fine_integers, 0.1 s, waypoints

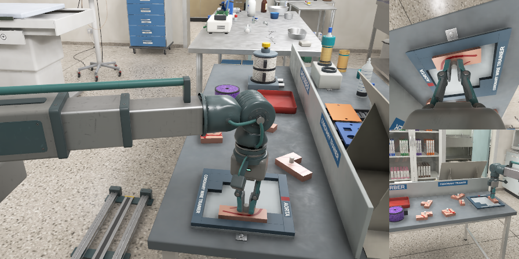R 688 196 45, 0 0 -100, -98 19 0, 12. Base. Camera 666 -429 537, -13 89 -44, 99 15 -1
68832,19626,4517,-20002,24209,-54,1201,0,0,0

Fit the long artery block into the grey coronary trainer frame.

68846,19527,4417,-20014,24232,-42,2517,-5,1,2
